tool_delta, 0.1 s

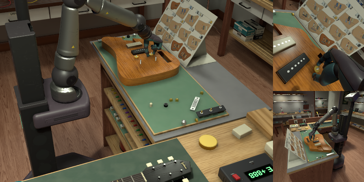R 97 903 1603, 0 100 -2, 75 1 66, 14, tips 15 26 124, 15 67 125, 6 44 73, -10 40 64, -21 39 58. Base. Camera 1831, 1 58 81, 100 -2 0

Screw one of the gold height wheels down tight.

R501501499498501458499t500500500i500500500m500500500r500500501l500500500 B500500500
